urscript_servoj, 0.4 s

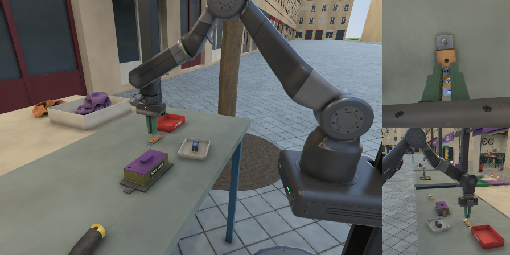R joints 8 55 65 0 60 98, 660 -147 47, 0 0 -100, 96 -27 0, 10. Torso joints 478. Base. Camera 364 643 404, 16 -91 -38, -99 -17 0
servoj([0.1332, 0.9646, 1.1277, -0.0030, 1.0462, 1.7126])
rq_move(232)
set_torso([0.478])
set_base([0.000, 0.000, 0.0000])

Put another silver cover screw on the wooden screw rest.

servoj([0.1324, 0.9755, 1.1272, -0.0028, 1.0364, 1.7134])
rq_move(255)
set_base([0.000, 0.000, 0.0001])
